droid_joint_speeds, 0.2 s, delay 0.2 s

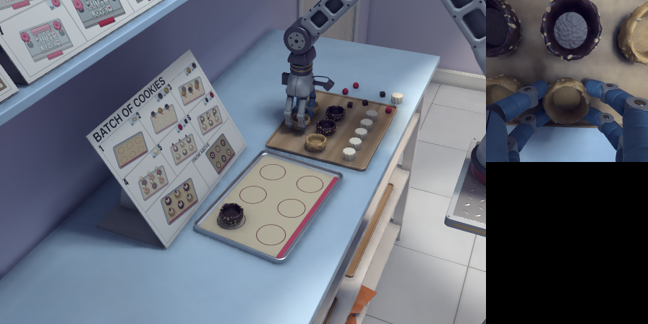R joints -1 33 106 0 41 -93, 834 12 890, 0 0 -100, -8 100 0, 39, tips 19 -28 146, 18 27 146, -18 28 146, -18 -27 146. Torso joints 385. Camera 328 1240 1743, 39 -69 -60, -88 -46 -5

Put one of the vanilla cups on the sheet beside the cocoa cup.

[-0.04, -0.19, -0.07, 0.00, 0.27, 0.00, 0.81, 0.000, 0.000, 0.000, 0.000, 0.000, 0.000, 0.000, 0.000, 0.000, 0.000, 0.000, 0.000, 0.000]
